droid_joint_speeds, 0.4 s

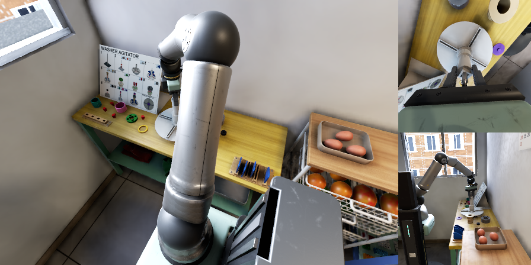R joints 88 31 39 98 -22 59 -76, 307 -445 187, 0 0 -100, -58 82 0, 35. Torso joints 426. Camera -37 80 712, 25 -58 -77, -92 -40 0

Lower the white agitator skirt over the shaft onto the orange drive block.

[-0.02, 0.03, -0.03, 0.03, -0.03, -0.06, 0.02, 0.78, 0.000]
